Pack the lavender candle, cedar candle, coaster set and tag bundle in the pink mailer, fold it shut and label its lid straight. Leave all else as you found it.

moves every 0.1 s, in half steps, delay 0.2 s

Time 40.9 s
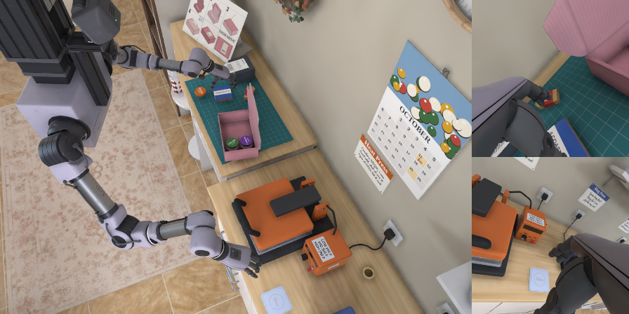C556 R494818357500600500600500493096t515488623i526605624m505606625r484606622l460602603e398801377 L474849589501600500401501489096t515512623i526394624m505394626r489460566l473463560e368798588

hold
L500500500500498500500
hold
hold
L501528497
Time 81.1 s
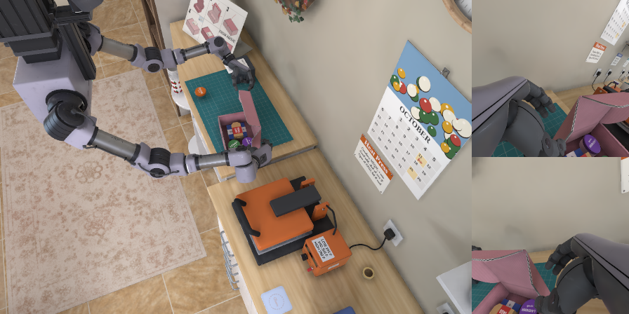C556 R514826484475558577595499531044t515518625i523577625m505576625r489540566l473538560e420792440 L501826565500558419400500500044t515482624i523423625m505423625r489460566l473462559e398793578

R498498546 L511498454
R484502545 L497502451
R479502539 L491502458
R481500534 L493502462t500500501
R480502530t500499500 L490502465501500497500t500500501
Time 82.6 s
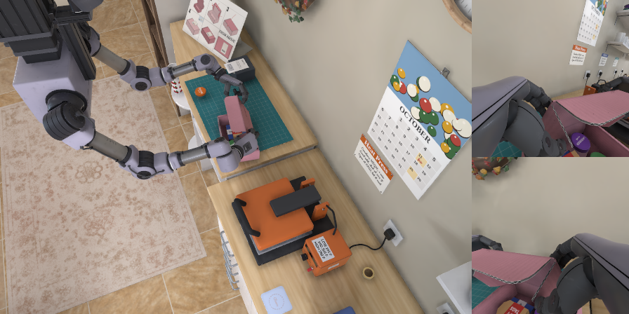C556 R499831498490563577591475533046t515517624i523577625m505577625r489540566l473538560e403808448 L491831546514564424403524502044t515483625i523423625m505423625r489460566l473462559e384808564

R471530497503500477500m500498500 L474528495503500475500
R477526497504500479500i500498500 L479524496502500480500
R487518499t502501500 L486514497501500487500
Rm500497499 Lm500501500
R500504500500500500500t501502500
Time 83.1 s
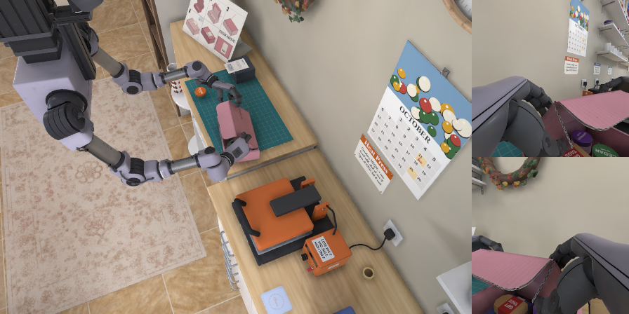C556 R493837497504561579583454532046t515516624i523577625m505578626r489540566l473538560e392814444 L485837545528562426411545504045t515483625i523423625m505423625r489460566l473462559e372814565

Rt501502500m500497500
Rm500497500
R499504498499500503500t501500500i500501500m500499500 L500500500499500503500t501501499i500498500m500499500
R500502494495492509500t501495500i501506500m500503500 L498498501502506510500t501505499i500495500m500495500
R502498488492484516500t501491500i501511500m500508500 L499494503502512516500t501510500i501492500m500490500
R507494484489480522500t501486500i501514500m500512500 L502490504505516522500t501514500i501490500m500487500
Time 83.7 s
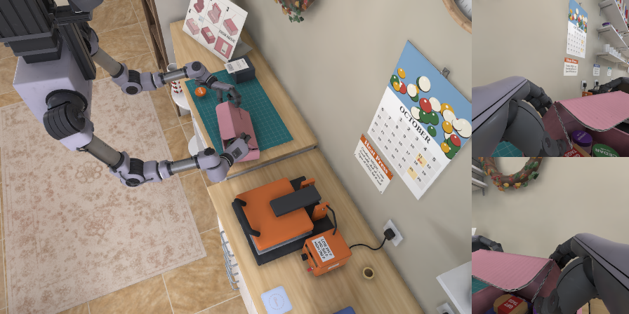C556 R492837497504561579583454532046t516516624i523577625m505578625r489540566l473538560e391814443 L485837545528561426411545504046t515484624i523423625m505423625r489460566l473462559e371814565

R508494484488478524500t500484499i501511500m500514499 L500490504504518524500t501517500i501489500m500489500
R505494485487482527500t500484499i501509500m500515499 L498492505501516528500t501517499i501489500m500491500
R504490490490488528500t499491500i501507500m500513499 L498490505500510530500t500510500i501490500m500492500
R500490494493494529500t499498501m500504500 L497490503498504531500t499502500
R500490496493498531500i500502500m500498501 L498492501495502530500t499497501m500497500
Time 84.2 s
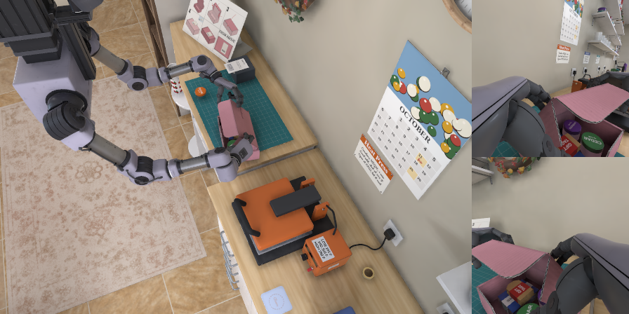C556 R493836493479566572583473549084t516497624i525594626m505597625r489540566l473538560e402808442 L483836546505566425405527517082t516504624i525408625m505407625r489460566l473462559e380810567

R499492498493500531500t500502500m500495501 L498492501495500530500m500499500
R499492498493500531500i500499500 L499492503496500532500
R497492497493502531500m500495500 L498492501496498532500m500501500
R499490498493504531500m500495500 L501492502496498532500m500502500
R500490500494504533500 L500490500496496532500m500503500
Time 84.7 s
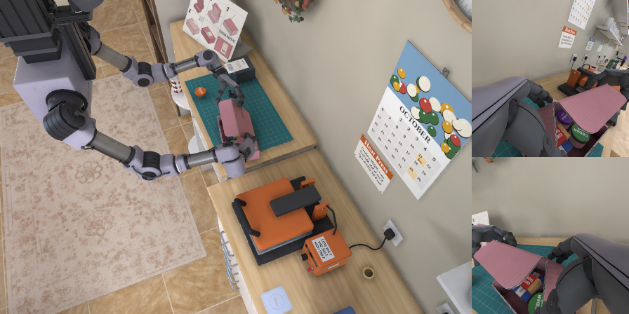C556 R492833492460562567586499551090t515495624i525599625m505601625r489540566l473538560e410802444 L482833547486562422402501518090t515505625i525401625m505399625r489460566l473462559e387805568

R500490500493504531500m500496500 L500490500497496529500
R500490500494506528500 L500490500497494529500m500504500
R499492503494508526500 L499492498498492527500
R499492507491512521500m500498501 L500492494500488522500
R496494512491516515500 L497494488502484516500
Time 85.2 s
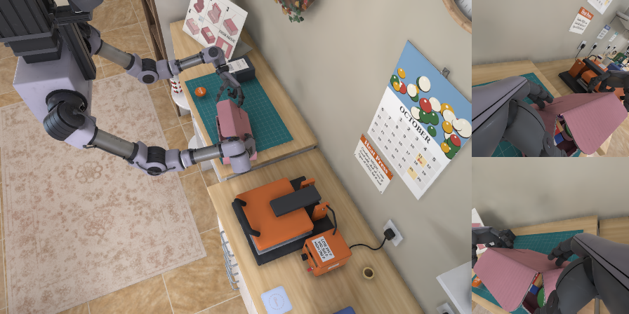C556 R492830492447553566584526547088t515495624i525598625m505598625r489540566l473538560e415797446 L482830547473552419405474515089t515505625i525401625m505401625r489460566l473462559e393800568

R492496516492518508500 L497498482505482511500
R491498521491518504500 L499498477508480508500m500502501
R492500523492518501500m500499500 L499500477508482503500
R492502523494514500500 L499500477507486501500t500499500
R493502514497508499500 L498502486m500502500
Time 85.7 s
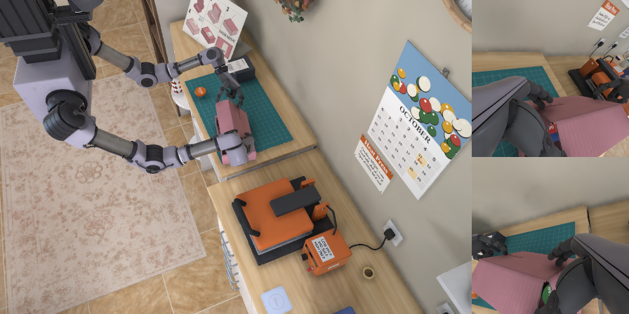C556 R491828495451552570586539532088t515495624i525598625m505597626r489540566l473538560e412800450 L482828544478551417408461500089t515506625i525401625m505401625r489460566l473462559e391803563

R498500505m500499500
R500500500500500500500m500499500 L499502498500500500500
Rm500501500
R498502501t500501500m500501500
R491504499500502496500 L493504499500500496500
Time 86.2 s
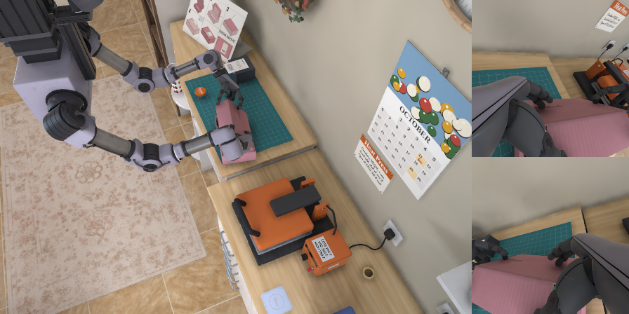C556 R490829498456554572588540525088t515494624i525598625m505597625r489540566l473538560e408803453 L483828541484554417408461492088t515505625i525401625m505402625r489460566l473462559e389804558

R486508497502502488500 L488510496501502491500
R480516498503502486500 L483516496503502486500
R483518496504502483500 L486518497502502484500
R488522498502502484500 L490522498502502484500
R496524500503502486500 L497526499502502484500
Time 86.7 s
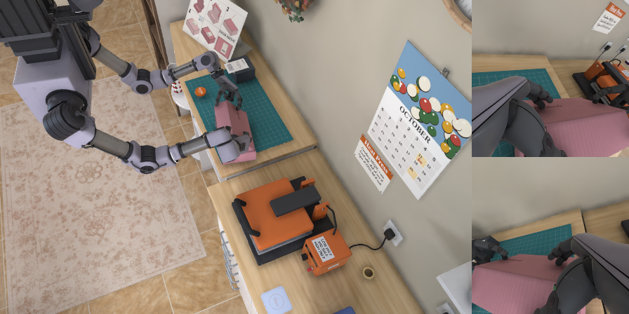C556 R488830498460556573591533524088t515495624i525598625m505598625r489540566l473538560e404806453 L481830540487556418406467493088t515505625i525401625m505403625r489460566l473462559e386807557

R503524501504500488500 L504526500501500487500m500500501
R506526500502500488500t499501501 L505526502502500488500
R507526501501500491500 L507526501501500491500
R507526501501500493500 L507526501501500493500
R507524501500500494500 L507524501502500495500t500497500m500501499
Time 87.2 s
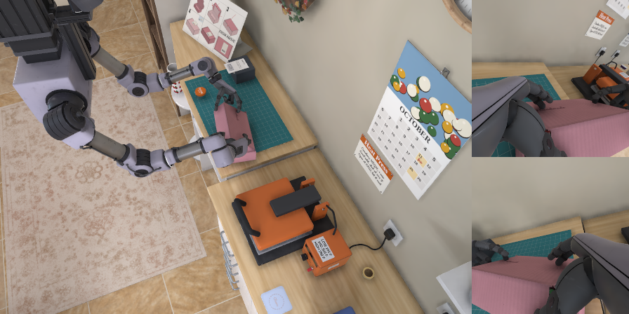C556 R488836498468559575595520524089t515494624i525598625m505599625r489540566l473538560e398810451 L481836540493559419402480493089t515506624i525401625m505402626r489460566l473462559e381810557

R506524500500502494500i500499500 L507524501502498495500
R503524501501502491500t500507501i500497500m500497500r500500499l500500499 L503524501501498491500
R496524500503500486500t500512502i500495501m500495500r500500497l500500497 L496524502503500486500t499497501
R491526499503500481500 L491526499503500481500t499496501
R487528499503500477500t500507502i500499501r500500497l500500498 L487528499503500477500m500501501
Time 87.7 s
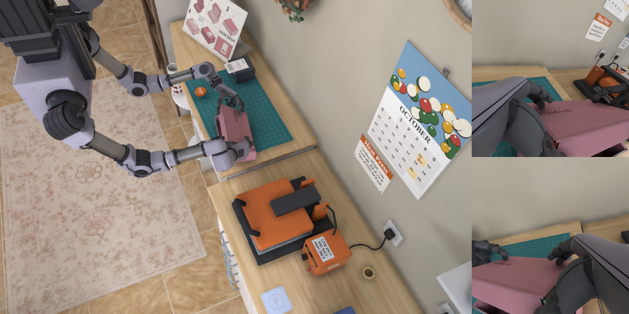C556 R490841498474560575596512524091t515492624i525597625m505599625r489540566l473538559e398810451 L483841540499560420401488493090t515506624i525401625m505402625r489460566l473462559e380810557

R484528498503500475500t500504501i500501500m500498501r500500497l500500498 L484528498505500474500
R484528498502500478500t500502501i500502500l500500498 L484528498503500477500
R487526499503500481500t501505501i500501500m500496501r500501498l500501498 L488526498503500481500t500497501
R491522499503500486500t501508501i500499500m500494500 L490522498503500486500m500504501
Rt501510502i500498500r500501499l500501499 L493516499501500493500
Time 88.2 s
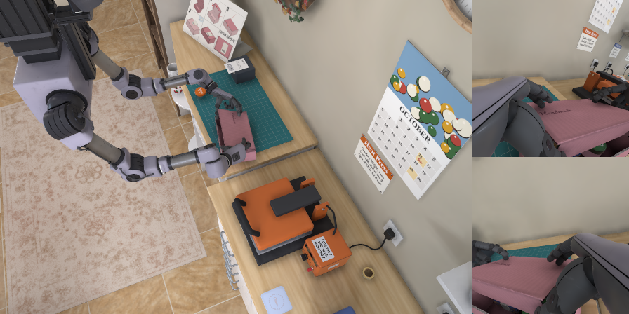C556 R488847498487562577596489524088t514494625i525595626m505600625r489540561l473538555e390814449 L481847540512561422401510493089t515505624i525401625m505399625r489460566l473462559e372814557

R496508502t501509501i500497500m500493500r500501499 L496510500500500500500m500505501
Rt501510501m500491501l500500499 Li500501500m500503500
Rt501511501i500498500r500501498l500501498 Lt500494501i500503501m500504501r500500499l500500499
R498506501t501508501 Lt500492501i500504501m500505501r500500498l500500498
R496506502498500505500t500502501i500503500m500494501r500500501l500500501 L497506499500500506500t500497501i500500501m500503501l500500499
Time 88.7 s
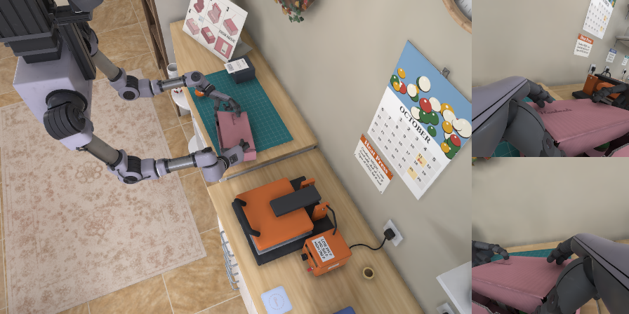C556 R487849498492561579595481524083t515499625i525592626m505601625r488542559l473539554e387815447 L480849540518561423402519493089t515504625i525402625m505398625r489460566l473462559e369815557

R494508500498500510500t500493500i501509500m500500501r500499505l500499504 L495508498499500509500t500505499i501494499m500499500r500500501l500500501
R491510499498500512500t501488498i501512499m500504501r500498507l500499505 L491510499500500511500t501510498i501491498m500496500
R491512499496500512500t502490498i501509498m500505501r500498506l500499505 L488512498501500513500t501509498i501493498
R491512499495500515500t502494498l500499504 L491512499500500515500t501507499m500499501
R494508500497500514500 L494508500499500513500m500501501
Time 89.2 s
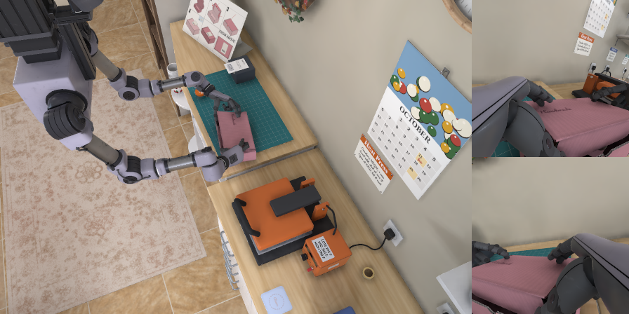C556 R486849498492562578596483524092t513494625i525599626m505603625r488541561l473539555e387816448 L479849540516561423402517493093t514506624i525400626m505396625r489460565l473462559e369816557

R494506500497498514500t500499500 L496506500499500513500t500499500i500499500
R494506500497498514500t500501500m500499500 L493506499499500513500t500498501m500502501
R494506500499500513500t500502501m500498500 L496506500497500514500m500503501
R496508500498500512500m500497500 L496508500496500512500m500504501
R496508500498500512500m500496500 L496508500498500512500m500505501
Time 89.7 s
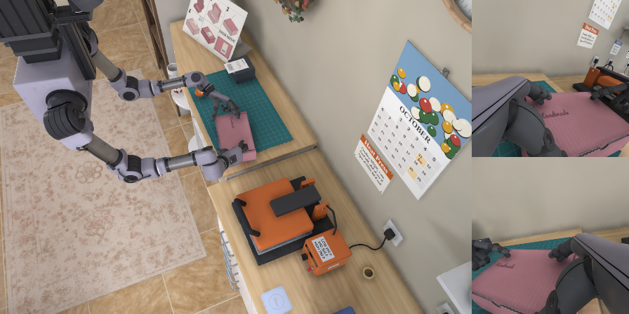C556 R484850497485562577597494524096t516486622i526604625m505609625r489540566l473538560e388815449 L477850540510562422401507492096t515513623i526394624m505391625r489460566l473462559e370815556

R496508500496498512500m500495501 L496510500499502513500m500506501
R493512499496498512500m500495501 L494512500499502513500m500506501
R493514499496500512500m500494502 L493514499499500513500m500507501
R490514498498500512500m500494502 Lm500507501
Rm500494502
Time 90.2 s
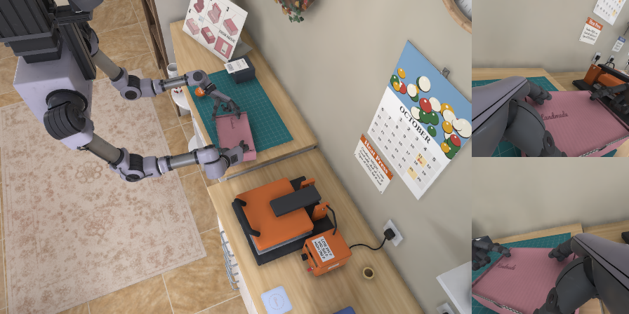C556 R485850497480562576597500525096t516488623i526604625m505609624r489540566l473538560e389814449 L478850540505561421400500493096t515512623i526394624m505391625r489460566l473462559e372814557

Rm500493502 Lm500507502
Lm500508502
R488514498m500492502 L489514500t500498501i500502501m500507502
R491500499499500507500m500492503 L491502499t500495501i499505501m500509501
R494480500498500505500 L495482498500500506500t500492501i499508501m500512501
R499450503m500493502 L499454498t500490501i499509501m500514501
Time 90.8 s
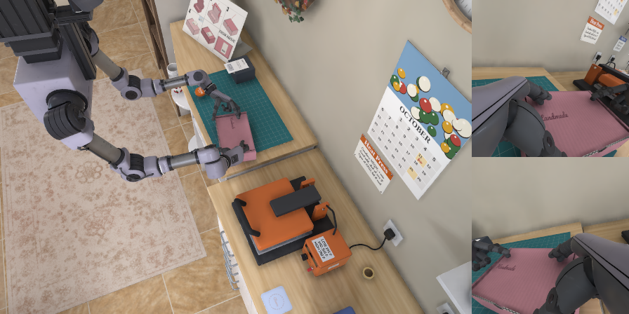C556 R485850497480561576597501525096t516488623i526604625m505609624r489540566l473538560e390814449 L478850540505561421400499492096t515512623i526395624m505392624r489460566l473462559e372814557

R507420501500500500500m500502499 L507430501500500500500t500490500i499509500m500510500
R507406501m500505498 L507428501t500490500i499510500m500510500
R500406500 L502440499t500490500i499510500m500510500
R501412502m500503499 L499464498t499489500i499510500m500511500
R501428502 L500488500t499488500i499510500m500511500
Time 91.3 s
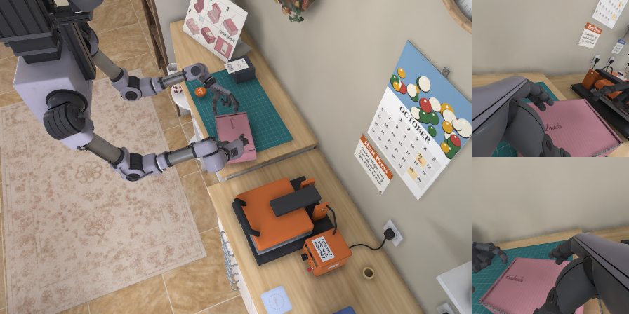C556 R485838497479562576597502524096t516488623i526604625m505602627r489540566l473538560e390814450 L478839540505562421400498492076t516499624i525408626m505408625r489460566l473462559e373814555

R500458500 Lt500489500i499510500m500511500
L500500500t500490500i499510500m500511500
R500500500 Lt500491500i499506500m500505500
Lt500497500i499506500m500505500
Lt500497500
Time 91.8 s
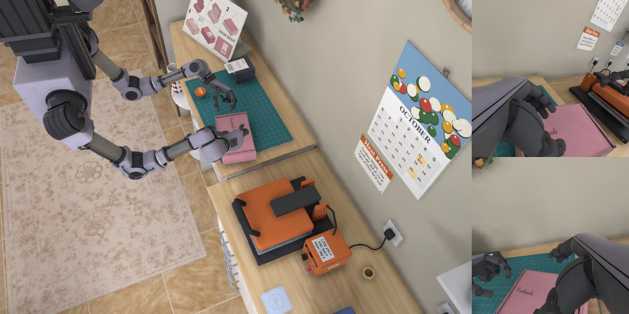C556 R485821498479562576597503524096t516488623i526604625m505606625r489540566l473538560e392813451 L478833539504562421400497493039t515481625i523426626m505427626r489460566l473462559e373814555

Lt500497499i500505499m500504499 B501499501
Lt500499500i500501500m500501500 B504495507
Lt500499500 B509488520
Li500499500m500499500 B516480535
B524472549
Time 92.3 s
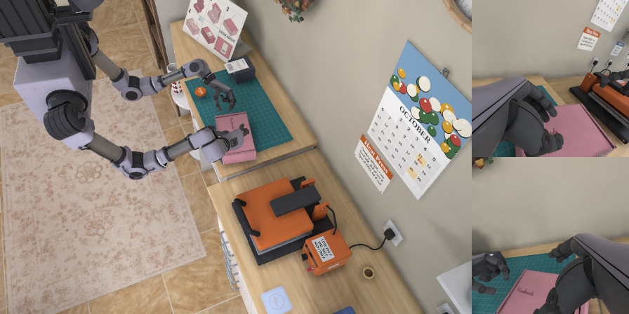C556 R485821498478561576597503525096t516488623i526604625m505606625r489540566l473538560e394813451 L478833540505562421400497492027t515474624i522433625m505433625r489460566l473462559e374814555

B529466560
B533462569
B536459574
B537458575
B537459574
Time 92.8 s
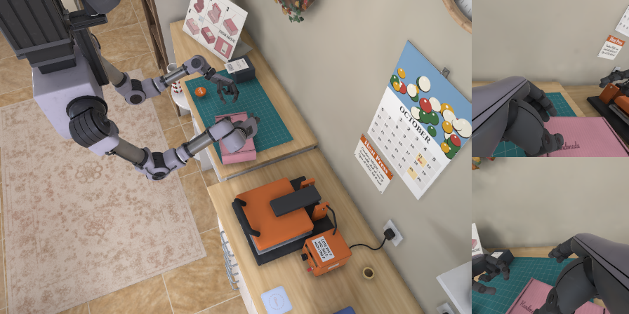C556 R498821513465561571590503543096t516488623i526604625m505606625r489540566l473538560e417813450 L483833553519561423404497474028t515475624i522432625m505432625r489460566l473462559e378814549

B534462569
B530467561
B525472552
B519478540
B512485526
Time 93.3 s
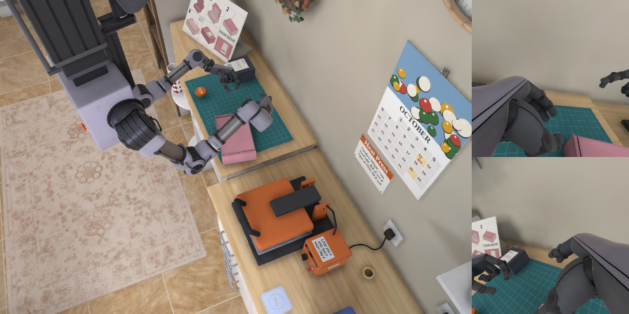C556 R511821536449561560578503563096t516488623i526604625m505606625r489540566l473538560e449813456 L487833571537561430413497452028t515475624i522432625m505432625r489460566l473462559e386814541

hold
hold
hold
hold
hold
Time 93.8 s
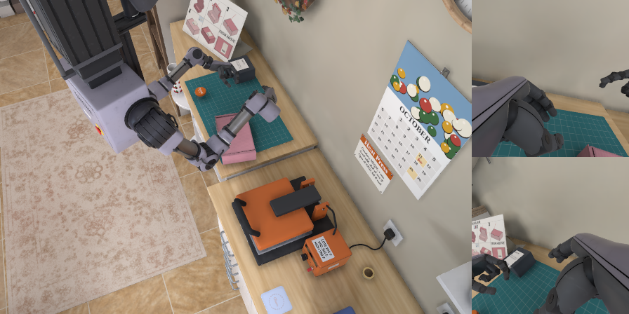C556 R514821547443561555571503571096t516488623i526604625m505606625r489540566l473538560e459813460 L487833579544562434418497443028t515475624i522432625m505432625r489460566l473462559e389814540

hold
L495504513510498498500
L487508527521496493500
L480512536530496490500
L478514541535494490500
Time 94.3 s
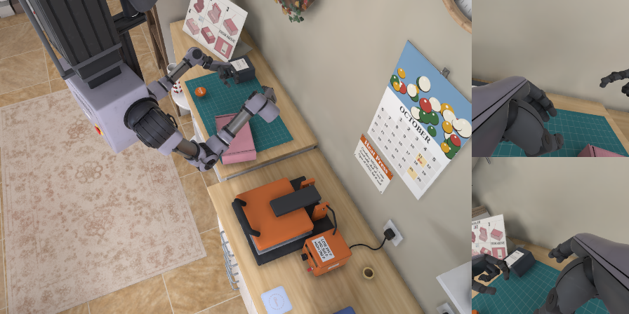C556 R514821547443561555571503570096t516488623i526604625m505606625r489540566l473538560e458813459 L487833579544562435418498443028t515475624i522432625m505432625r489460566l473462559e388814540

L479514543537494489500
L479516543537494489500
L479516543539494488500
L479516543539494488500
L478516541536494487500
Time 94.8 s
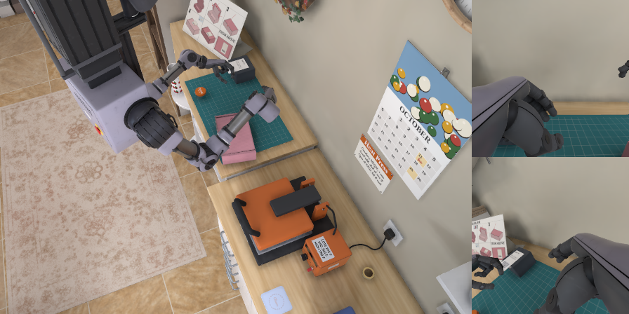C556 R514821547443561555571503570096t516488623i526604625m505606625r489540566l473538560e458813459 L481837592553575460422524442028t515475624i522432625m505432625r489460566l473462559e381816540

L476518542536494487500
L479518543537494489500
L479520543539494488500
L479518543539494488500
L477518544537494489500
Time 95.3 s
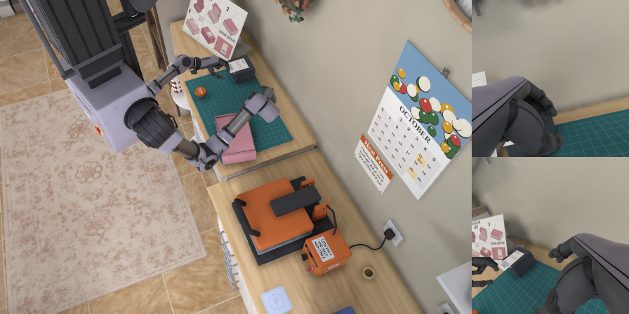C556 R514821547443561555571503570096t516488623i526604625m505606625r489540566l473538560e458813459 L476842604562578489428550451028t515475624i522432625m505432625r489460566l473462559e372818540

L479518543536494487500
L481520543536494487500
L481518538533494491500
L484512530527496493500
L492506518516498496500
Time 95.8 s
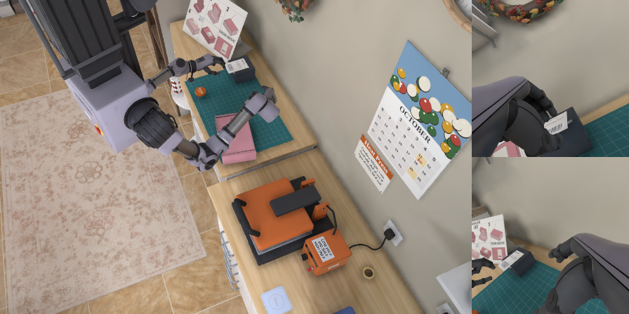C556 R514821547443561555571503570096t516488623i526604625m505606625r489540566l473538560e458813459 L470846617570570518437571469028t515475624i522432625m505432625r489460566l473462559e365818545

hold
hold
hold
hold
hold
